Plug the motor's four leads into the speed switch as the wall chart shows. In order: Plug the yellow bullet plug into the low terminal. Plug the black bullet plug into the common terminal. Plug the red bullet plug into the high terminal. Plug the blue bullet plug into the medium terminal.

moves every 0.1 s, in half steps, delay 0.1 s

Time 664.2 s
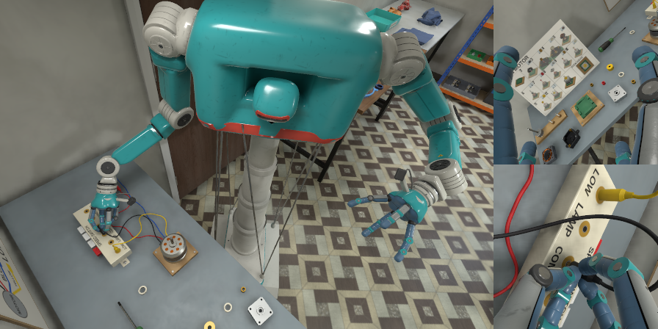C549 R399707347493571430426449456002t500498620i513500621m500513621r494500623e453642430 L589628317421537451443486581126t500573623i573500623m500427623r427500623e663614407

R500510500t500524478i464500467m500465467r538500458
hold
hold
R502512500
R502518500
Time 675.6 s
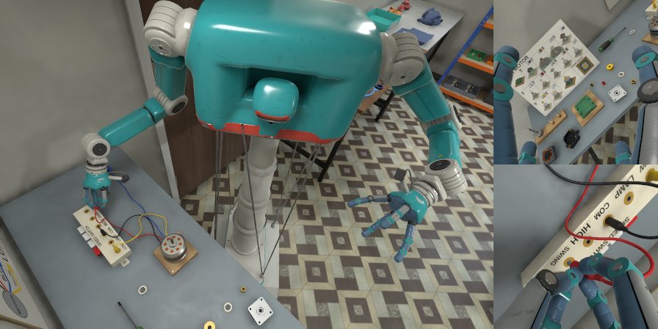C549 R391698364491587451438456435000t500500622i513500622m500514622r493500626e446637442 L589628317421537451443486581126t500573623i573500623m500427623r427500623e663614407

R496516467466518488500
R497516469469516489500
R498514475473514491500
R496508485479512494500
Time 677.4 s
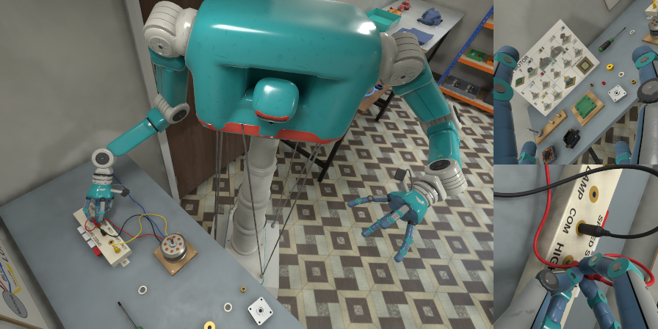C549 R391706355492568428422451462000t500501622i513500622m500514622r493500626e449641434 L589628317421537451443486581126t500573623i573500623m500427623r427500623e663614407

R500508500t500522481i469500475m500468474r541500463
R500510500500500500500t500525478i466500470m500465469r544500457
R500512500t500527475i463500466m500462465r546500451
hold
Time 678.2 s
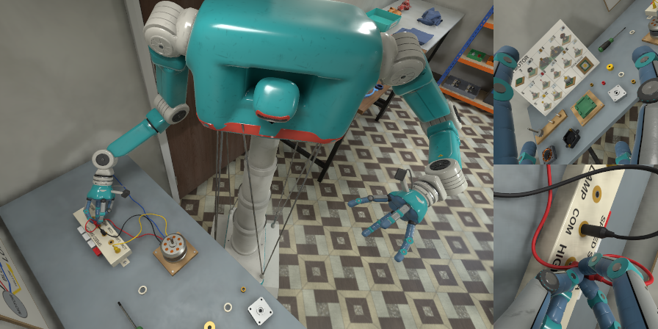C549 R391708355492568427422450462000t500502621i512500622m500514623r493500626e448641433 L589628317421537451443486581126t500573623i573500623m500427623r427500623e663614407

R500520500i467500468m500461463r548500451
R499506496t500515485i473500475m500462466r538500460
R501506494t500515485i472500474m500461465r538500459
R501504494t500516484i471500473m500460464r541500459
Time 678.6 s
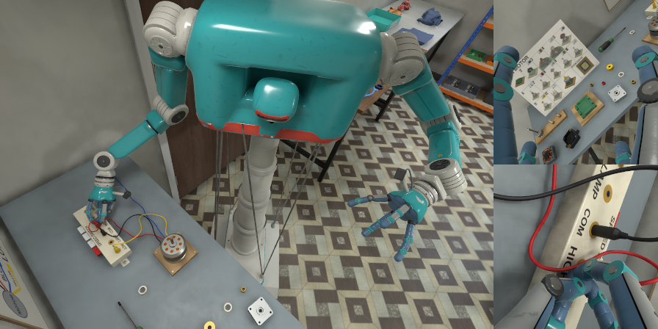C549 R391711356492568427422451462000t500511616i506500618m500515623r502500622e448641432 L589628317421537451443486581126t500573623i573500623m500427623r427500623e663614407

R499502496t500517484i470500472m500458462r543500457
R499500494t500516484m500458462r544500456
R499500494t500514487i473500476m500461468r541500462
Rt500511490i477500481m500465475r538500468
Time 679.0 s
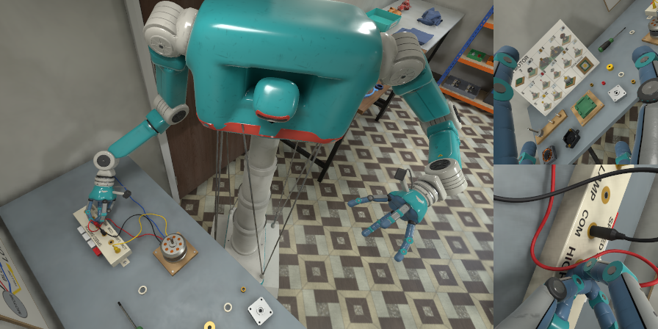C549 R392710356492568427422451462000t500511617i506500619m500516623r500500625e448641433 L589628317421537451443486581126t500573623i573500623m500427623r427500623e663614407

R498500500t500508493i482500486m500470480r533500475
Rt500504497i487500491m500475486r527500482
Rt500502499i490500494m500479489r523500486
Rt500502498i489500493m500477488r525500484
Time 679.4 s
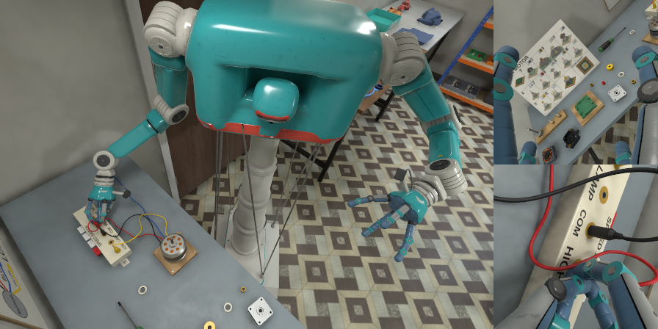C549 R391709355493568427422451462000t500511617i506500620m500516624r499500626e448641433 L589628317421537451443486581126t500573623i573500623m500427623r427500623e663614407

Rt500503497i488500492m500476486r527500483
Rt500499498i487500491m500475485r522500482
Rt500496500i490500493m500479488r516500487
R500500500t500484505i502500499m500491495r501500493
R502496502t500472507i514500503m500504499r482500499
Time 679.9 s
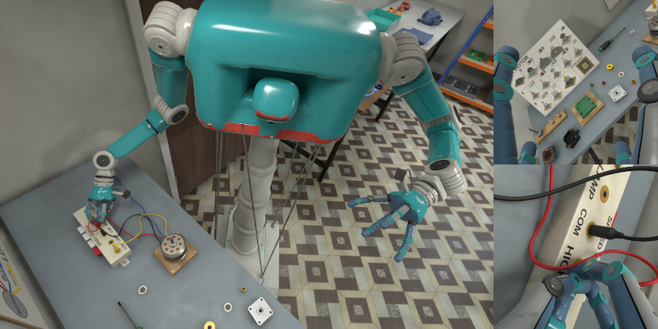C549 R391710355492568427422451462000t500510615i506500620m500516624r499500624e448641433 L589628317421537451443486581126t500573623i573500623m500427623r427500623e663614407

Rt500469508i517500504m500509500r477500500
R500494502t500474508i515500503r481500501
R499498506t500485503i508500501m500506501r483500501
R499498508t500491501m500502500r485500501
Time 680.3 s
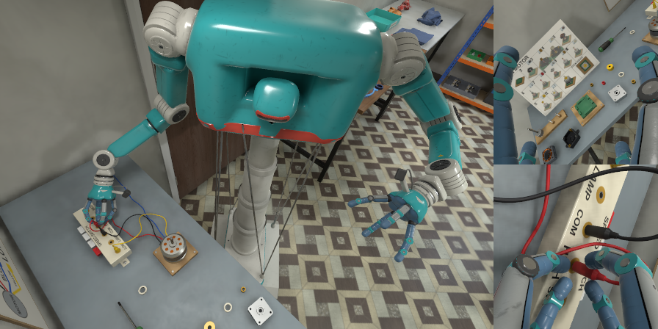C549 R391708356492568427422451462028t500482621i523500623m500523623r484500621e448641434 L589628317421537451443486581126t500573623i573500623m500427623r427500623e663614407

R501498508t500489500i474500496m500474496r520500498
R501498508t500500497i448500483m500448482r547500485
R501496506t500500498i454500484m500454484r544500486
R501494504t500499504i506500504m500505503r493500503
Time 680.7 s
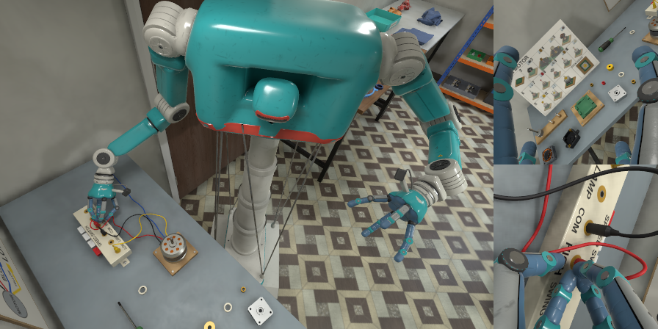C549 R391708357493569428422451462015t500478619i504500627m500507628r495500627e449640435 L589628317421537451443486581126t500573623i573500623m500427623r427500623e663614407

R502494502t500498504i519500496m500517495r485500495
Rm500516495r481500496
Rm500514496
Ri509500499
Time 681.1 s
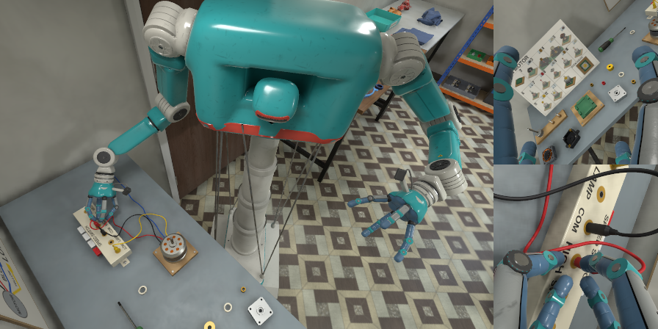C549 R392707357493568427422451462030t500476623i520500623m500520623r481500623e449640435 L589628317421537451443486581126t500573623i573500623m500427623r427500623e663614407

hold
hold
R498498498r497500500
R497500493
R498500489502500502500r496500501
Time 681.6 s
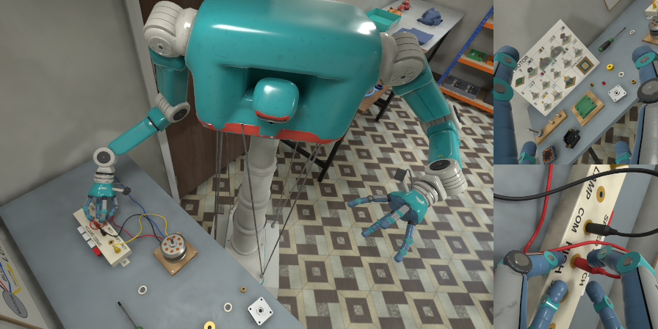C549 R392707357492568427422451462034t500476623i524500623m500524623r478500623e449640435 L589628317421537451443486581126t500573623i573500623m500427623r427500623e663614407

R498500487
R496500485502500502500
R495500481502500502500t500501500i499500500m500499500
R495502481t500501500i495500500m500495500r502500501
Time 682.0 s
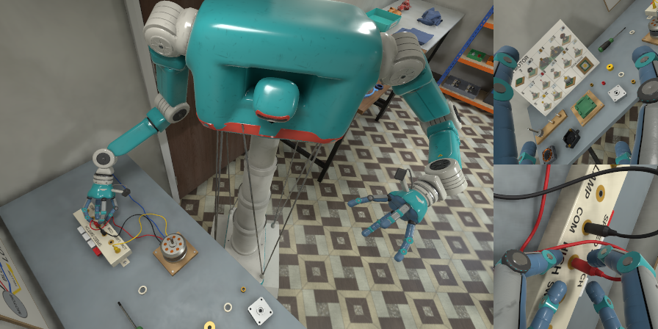C549 R391707356492570429422451461036t500474623i524500623m500524623r478500622e448640434 L589628317421537451443486581126t500573623i573500623m500427623r427500623e663614407

R495504483t500501500r503500501
R497506483t500501500i495500500m500495500r504500501
R497508483i495500500m500495500r504500500
R495508483t500499500i495500500m500495500r505500500
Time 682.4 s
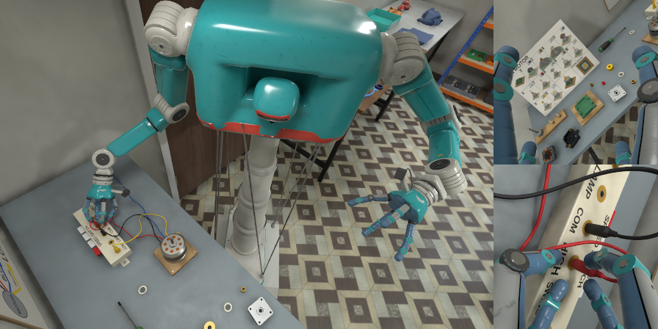C549 R391708356492571430423451460032t500474623i519500623m500519623r481500623e448641434 L589628317421537451443486581126t500573623i573500623m500427623r427500623e663614407

R495508483i495500500m500495500r505500500
R495508483t500497501i495500500m500494500r505500500
R495508485t500496502i495500500m500494500r505500500
Ri495500500m500496500r505500500
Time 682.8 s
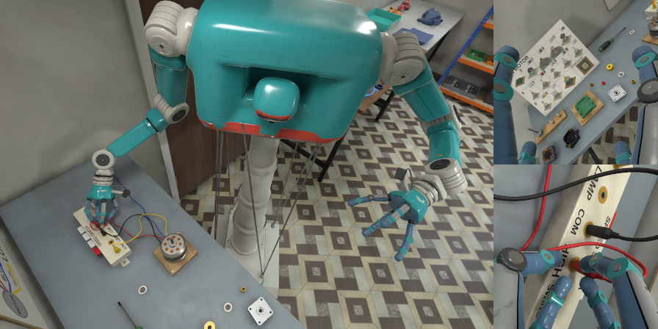C549 R391708356492571430422451460027t500474621i514500623m500514624r486500623e448641434 L589628317421537451443486581126t500573623i573500623m500427623r427500623e663614407

Rt500496502i499500499m500499499r505500500
Ri499500499r506500500
Rr506500500
Rt500496502r506500500
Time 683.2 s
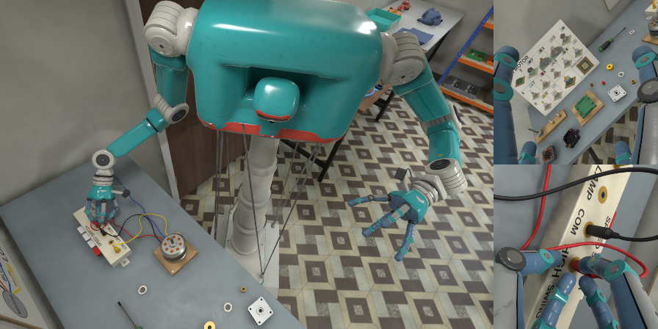C549 R391708356492570429422451460027t500474621i513500624m500514624r492500624e448641434 L589628317421537451443486581126t500573623i573500623m500427623r427500623e663614407

Rr507500501
Rt500495502r507500500
Rt500502501i490500495m500489495r509500493
hold
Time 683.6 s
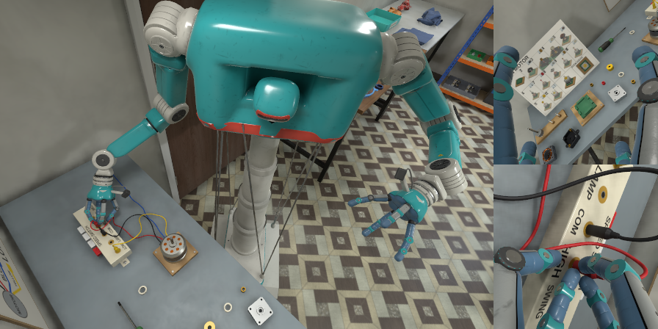C549 R391708355492570429422451460028t500473621i513500624m500514624r499500625e448641433 L589628317421537451443486581126t500573623i573500623m500427623r427500623e663614407

hold
Rt500503500i488500494m500488494r504500496
Rt500504500i487500493m500486493r505500497
Rt500505499i486500492m500485492r506500496
Rt500506499i484500491m500484491r507500495
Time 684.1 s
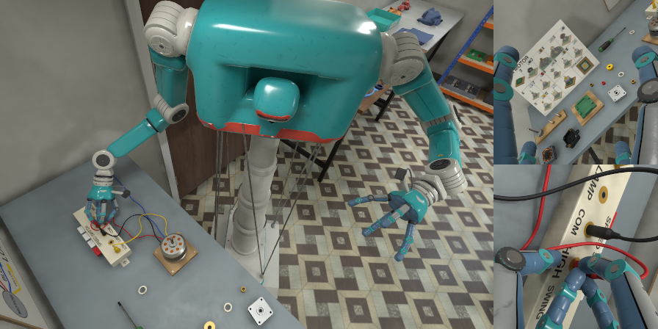C549 R391709356492570429422451460027t500473621i513500624m500514624r504500619e448641433 L589628317421537451443486581126t500573623i573500623m500427623r427500623e663614407

Rt500507499i483500491m500483491r507500495
Rt500507499i482500490m500481490r508500495
Rt500508498i480500489m500480489r509500494
Rt500509498i479500488m500479488r510500493
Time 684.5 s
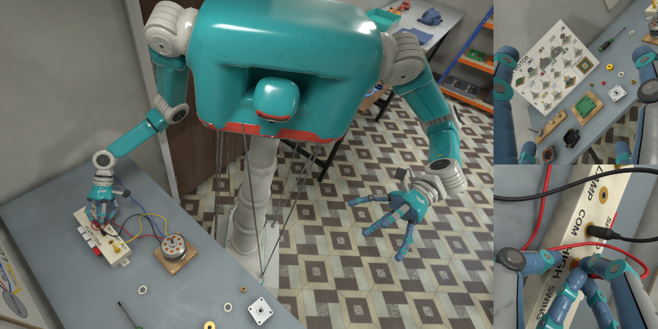C549 R392709356492570429422451460026t500474621i513500624m500513624r505500618e448641433 L589628317421537451443486581126t500573623i573500623m500427623r427500623e663614407

Rt500510497i478500486m500478486r510500492
Rt500511497i476500486m500476486r511500491
Rt500512496i475500484m500475484r512500490
Ri474500483m500474483r513500489
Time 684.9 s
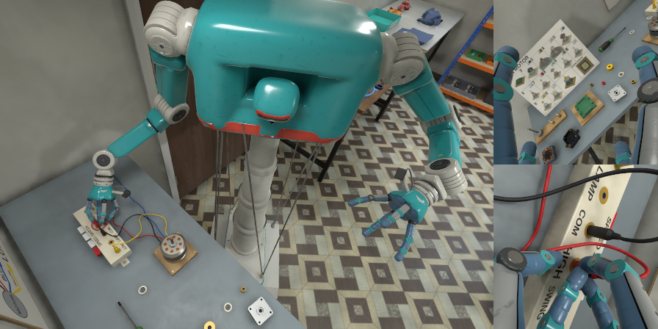C549 R392709356492570429422451460026t500474621i513500624m500513624r506500618e448641434 L589628317421537451443486581126t500573623i573500623m500427623r427500623e663614407

Rt500513495i473500482m500473482r514500488
Rt500514495i472500481m500472481r515500487
Rt500515495i471500480m500471480r516500486
Rt500515494i470500478m500470479r516500485
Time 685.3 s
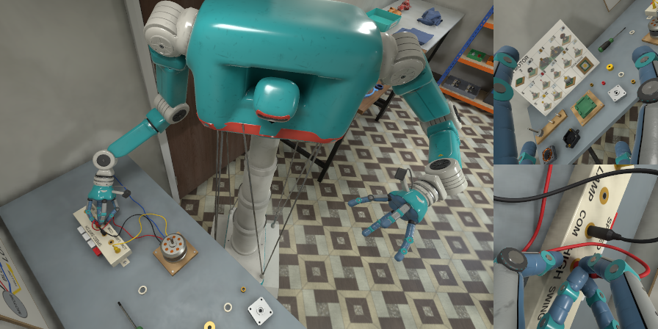C549 R392709356492570429422451460024t500475621i513500624m500513624r507500617e448641434 L589628317421537451443486581126t500573623i573500623m500427623r427500623e663614407

Rt500516493i468500477m500469477r518500484
Rt500517493i467500476r519500484
Rt500518492i466500474m500467475r520500482
Ri465500473m500466474r521500481
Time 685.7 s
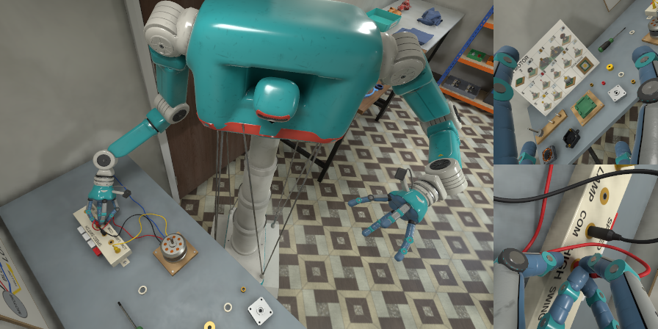C549 R392709356492570429422451460023t500476621i514500624m500513624r508500618e448641434 L589628317421537451443486581126t500573623i573500623m500427623r427500623e663614407

Rt500519491i464500472m500466473r522500480
Ri463500470m500465471r523500478
Ri463500471m500472477r523500480
Rt500510496i467500477m500477483r518500486
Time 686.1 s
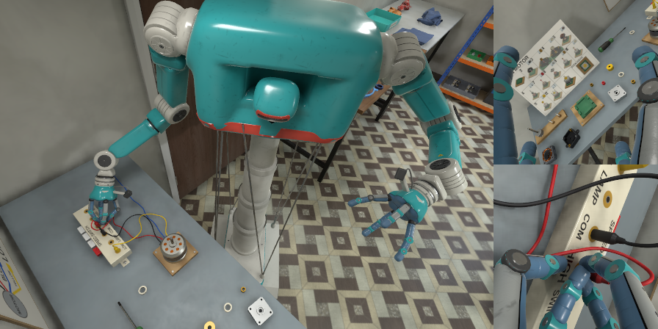C549 R393710356493571430422452459012t500481619i514500624m500506620r509500618e448641434 L589628317421537451443486581126t500573623i573500623m500427623r427500623e663614407

Rt500506499i472500483m500482488r513500492
Rt500503500i475500486m500487491r509500495
R486494489t500503500i480500489m500492494r502500499
R490496498t500502501i493500494m500504499r485500503
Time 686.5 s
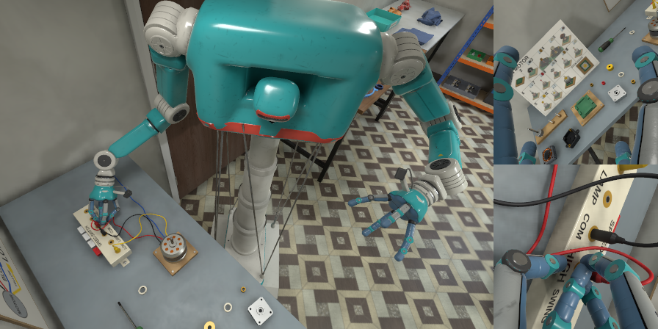C549 R392709356493571430422452459012t500479620i516500626m500505621r511500619e448641434 L589628317421537451443486581126t500573623i573500623m500427623r427500623e663614407

R494496501t500501503i504500497m500515502r475500504
R494496501t500501502i506500498m500515502r469500505
R494494499t500501502r475500504
R494494499m500506501
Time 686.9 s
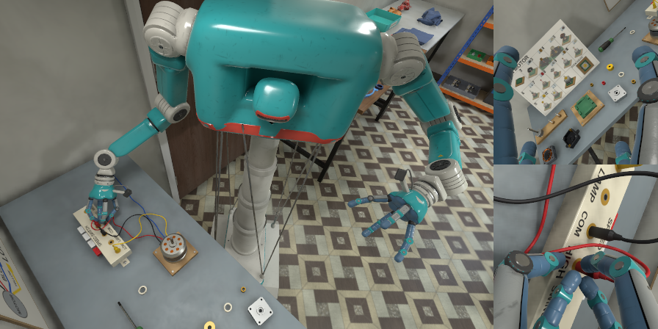C549 R392708356492570429423451460027t500477623i519500623m500518622r488500622e449640435 L589628317421537451443486581126t500573623i573500623m500427623r427500623e663614407

R494494497
R495494493r495500501
R493494491t500503499r495500501
R494496487t500504498
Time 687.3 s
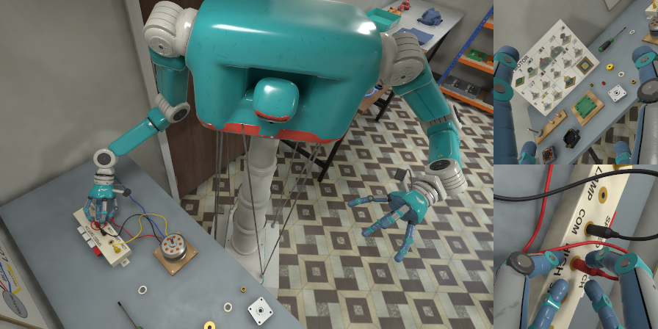C549 R392708356492570429423451460033t500476625i522500623m500522623r480500623e449640435 L589628317421537451443486581126t500573623i573500623m500427623r427500623e663614407

R495498483t500505498
R493498481t500507498
Rr496500501
Rt500508497
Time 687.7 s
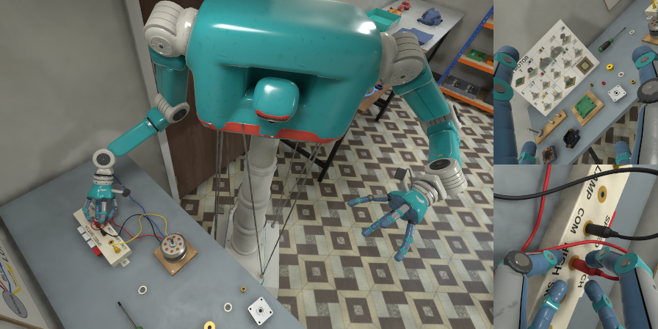C549 R391708356492571430423451460034t500474624i522500623m500522623r479500622e448640434 L589628317421537451443486581126t500573623i573500623m500427623r427500623e663614407

Rt500509497
Rt500510497r496500502
Rt500507498i496500499m500497499r500500501
R497496491t500509497i491500497m500491497r507500498
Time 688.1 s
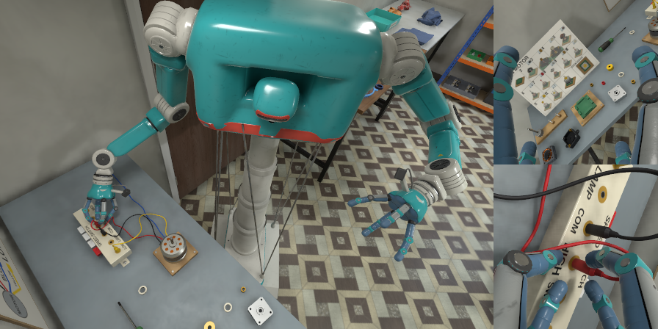C549 R391708356492571430423451459034t500474624i522500623m500522623r479500622e448640434 L589628317421537451443486581126t500573623i573500623m500427623r427500623e663614407

R500496502
R499492506t500504499i503500501m500503501r498500501
R497486506
R498484500
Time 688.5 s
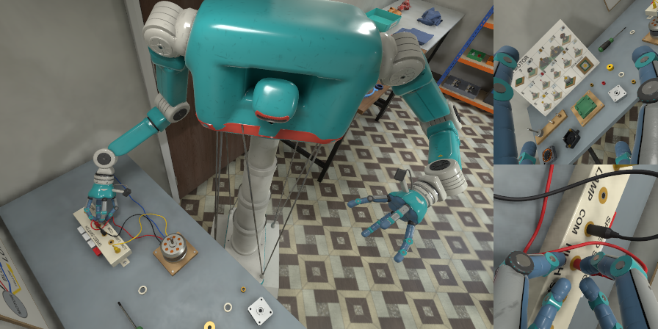C549 R392707357491570429423450460025t500479623i517500622m500517622r482500622e449640436 L589628317421537451443486581126t500573623i573500623m500427623r427500623e663614407

R500488498
R499492494
R498496489
R496500487
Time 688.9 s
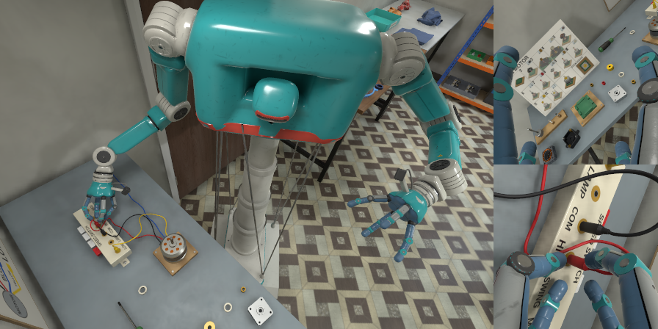C549 R391705356491570429423450461029t500479623i521500623m500521623r479500623e449640436 L589628317421537451443486581126t500573623i573500623m500427623r427500623e663614407

R498504489
R499506494
R499506496
R500504498
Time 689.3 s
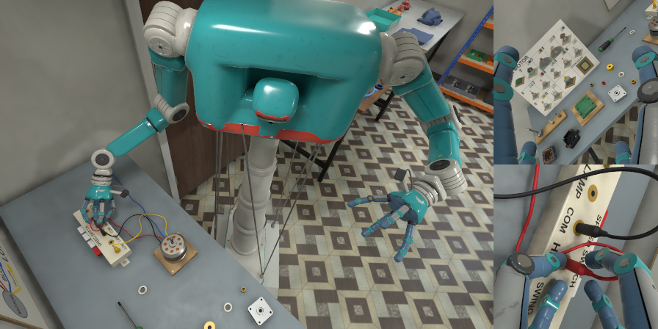C549 R391706354491570429423450461029t500479623i521500623m500521623r479500623e448641434 L589628317421537451443486581126t500573623i573500623m500427623r427500623e663614407

hold
Rt500499500
hold
Rt500501501i497500500m500498500r503500500
R500500500t500504501i495500500m500495500r505500500
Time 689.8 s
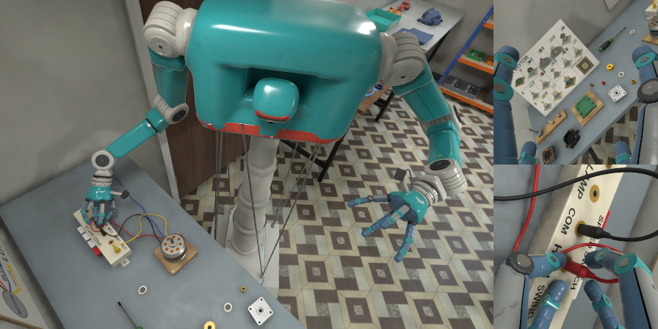C549 R391707354491570429423450461029t500479623i521500623m500521623r479500623e448641434 L589628317421537451443486581126t500573623i573500623m500427623r427500623e663614407

R500502500t500504500i495500500r506500500
R498502498t500506500i495500500m500495500r506500500
R498502500t500506500i494500500m500495500r506500500
R500502500t500505500i500500499m500495500r506500500
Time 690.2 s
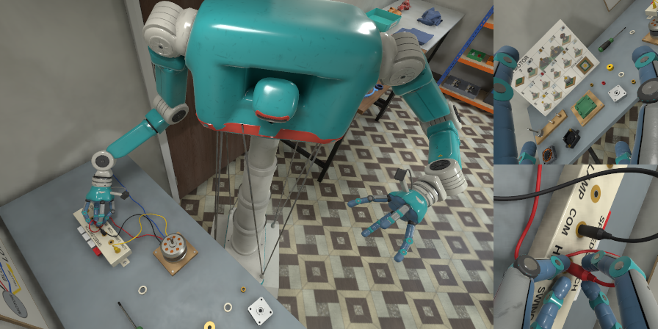C549 R391708354491570429423450461017t500485623i516500624m500516623r486500624e448641433 L589628317421537451443486581126t500573623i573500623m500427623r427500623e663614407

R500504502t500506500m500499500r506500500
Rt500505500i501500499r506500499
Rt500505500m500500499r506500499
R500500500t500504500r501500499
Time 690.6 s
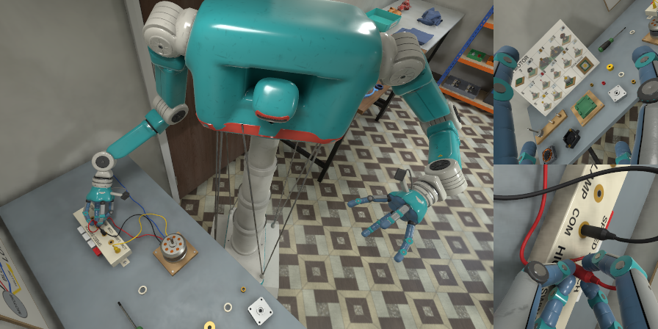C549 R391708354491570429423450461011t500491624i517500623m500516624r491500624e448641433 L589628317421537451443486581126t500573623i573500623m500427623r427500623e663614407

Rt500509495i487500494m500485493r513500492
Rt500507496i490500496m500488495r510500494
Rt500506496i490500496m500488495r510500495
Rt500507496i490500496m500488495r511500495
Ri488500495m500486494r512500494
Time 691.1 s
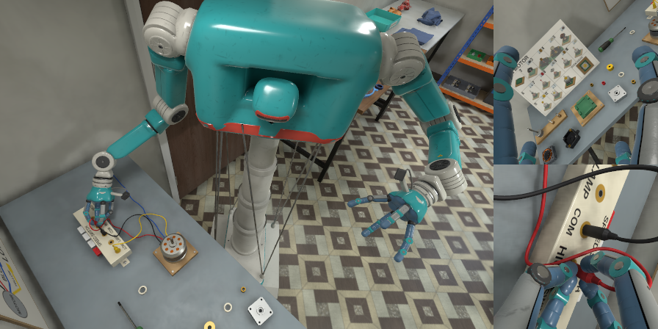C549 R391709354491570429423450461008t500493623i516500623m500514623r493500623e448641433 L589628317421537451443486581126t500573623i573500623m500427623r427500623e663614407

Rt500508495i487500494m500485493r514500493
Rt500509494i486500492m500484491r515500491
Rt500510494i485500492m500483491r516500490
Rt500510494i483500491m500482490r517500489
Rt500511494m500481489r518500488
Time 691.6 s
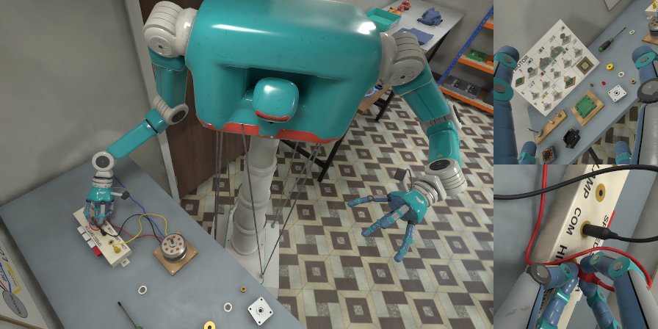C549 R391709354491570429423450461006t500494622i515500623m500513623r493500623e448641433 L589628317421537451443486581126t500573623i573500623m500427623r427500623e663614407

Rt500512493i481500490m500479488r519500487
Rt500512492i480500489m500478487r520500486
R500500498t500513491i479500488m500477486r521500485
R500504500t500514491i478500487m500476485r522500484
R500508500t500514491i477500486m500476484r523500483
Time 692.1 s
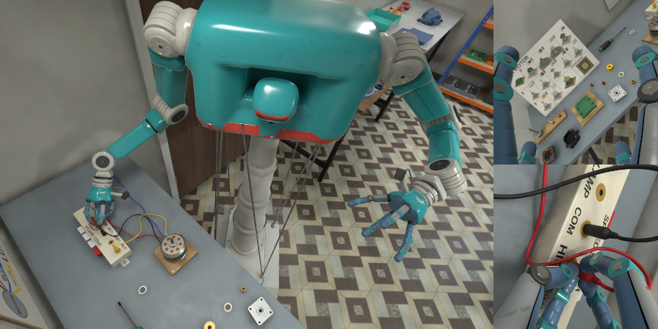C549 R391709354491570429423450461005t500495622i515500623m500513623r494500623e448641433 L589628317421537451443486581126t500573623i573500623m500427623r427500623e663614407

R500512500t500515490i476500485m500475483r524500482
R502516498t500516489i475500484m500474482r525500481
R502516498i474500483m500473481r526500480
Rt500517488i473500482m500472480r526500479
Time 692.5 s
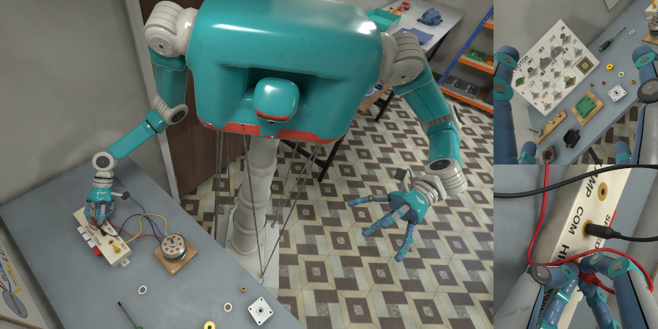C549 R391709354491569428423449461004t500495622i515500622m500512623r494500622e447641433 L589628317421537451443486581126t500573623i573500623m500427623r427500623e663614407

Rt500518487i472500481m500471479r527500478
R502512498i471500480m500470478r528500477
R502508498t500519486i470500479m500469477r529500476
R502502498t500519485i469500478m500468476r530500475
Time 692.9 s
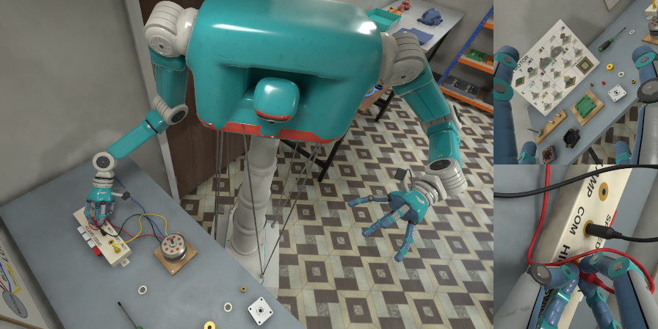C549 R391710354491569428423449461003t500495621i515500622m500512623r495500622e447641433 L589628317421537451443486581126t500573623i573500623m500427623r427500623e663614407

R500498498t500520485i469500477m500468475r530500474
R500496498t500521484i468500475m500467473r531500472
R500494498t500521483i467500474m500467472r532500471
R500494498t500522482i466500473m500466471r533500469
